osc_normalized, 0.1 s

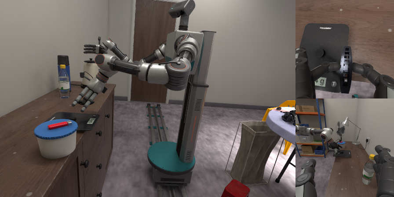R 669 2 309, 0 100 -7, 99 1 11, 126, tips 0 -75 145, 23 74 147, 0 74 147, -23 74 147. L 617 462 73, 54 12 -83, 2 -99 -13, 19, tips 0 22 129, 23 -89 140, 0 -15 130, -23 -87 141. Camera 361 1258 372, -8 -95 -30, -100 5 8

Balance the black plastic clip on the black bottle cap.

[0.000, 0.000, 0.000, 0.000, 0.000, 0.000, -1.00, 0.000, 0.000, 0.000, 0.000, 0.000, 0.000, 0.000, 0.000, 0.000, 0.000, 0.000, 0.000, 0.005, 0.082, -0.005, 0.001, -0.005, 0.006, 0.93, 0.000, 0.000, 0.000, 0.000, 0.000, 0.000, 0.000, 0.000, 0.000, 0.000, 0.000, 0.000]
